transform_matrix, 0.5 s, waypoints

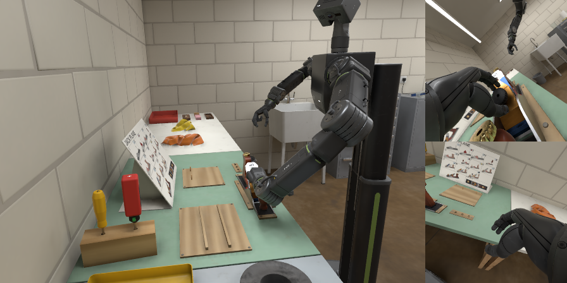R 347 -282 1027, -3 38 -93, 100 9 0, 32, tips 12 17 104, 20 62 105, 5 62 106, -8 34 56, -18 34 49. L 373 245 920, 18 -69 -70, -20 68 -71, 41, tips 13 -12 105, 20 -66 106, 6 -66 106, -8 -34 56, -18 -33 49. Base. Camera 381 1232 1357, 15 -95 -27, -99 -14 -3
right matrix: -0.078 0.996 -0.034 0.347 0.923 0.085 0.376 -0.282 0.377 -0.002 -0.926 1.027; gripper: 0.032; thumb: 0.012 0.017 0.104; index: 0.020 0.062 0.105; middle: 0.005 0.062 0.106; ring: -0.008 0.034 0.056; little: -0.018 0.034 0.049
left matrix: -0.963 -0.200 0.179 0.373 -0.268 0.676 -0.686 0.245 0.016 -0.709 -0.705 0.920; gripper: 0.041; thumb: 0.013 -0.012 0.105; index: 0.020 -0.066 0.106; middle: 0.006 -0.066 0.106; ring: -0.008 -0.034 0.056; little: -0.018 -0.033 0.049
base: 0.000 0.000 0.000

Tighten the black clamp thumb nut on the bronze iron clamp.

right matrix: -0.078 0.996 -0.034 0.348 0.923 0.085 0.376 -0.282 0.378 -0.002 -0.926 1.027; gripper: 0.033; thumb: 0.012 0.016 0.104; index: 0.020 0.061 0.105; little: -0.018 0.033 0.048
left matrix: -0.316 -0.930 0.189 0.373 -0.722 0.106 -0.683 0.245 0.615 -0.353 -0.705 0.920; middle: 0.006 -0.065 0.106; ring: -0.008 -0.033 0.056
